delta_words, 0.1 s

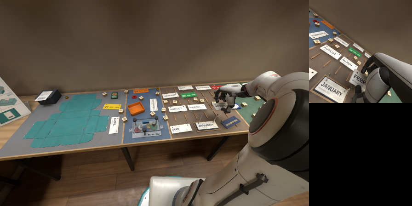R 412 520 508, -1 100 0, -11 0 99, 30, tips 23 31 157, 23 101 158, 9 64 89, -14 61 80, -31 60 73. Base. Camera 1433, 0 69 72, 100 0 0

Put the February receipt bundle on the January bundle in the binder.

R left 18 down 14 near 14 tipaway 0 close 15t500508497i501493498m500500501r500499501l501500500 B500500500
